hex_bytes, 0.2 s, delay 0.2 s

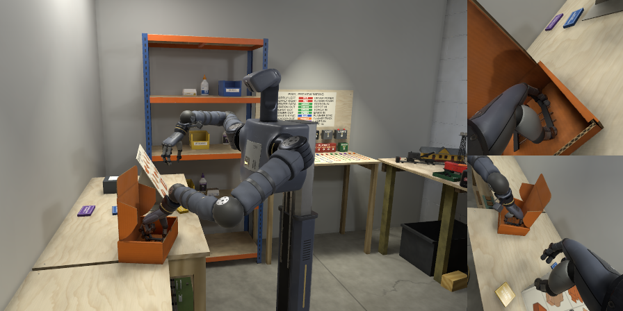R -276 349 1577, 0 100 0, -65 0 -76, 40, tips 15 20 125, 24 74 125, 6 75 126, -10 41 66, -21 39 60. L -301 589 1271, 0 100 -1, 98 0 -20, 47, tips 15 -12 125, 24 -70 125, 7 -77 125, -10 -43 56, -22 -42 51. Base. Camera 607, 0 20 98, 100 -1 0

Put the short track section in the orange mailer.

8008008008008008009688008008008008008008008008008008008008008008008008008008008008003E780B8607F38007688018007837FF8048068297FB80D828800800800
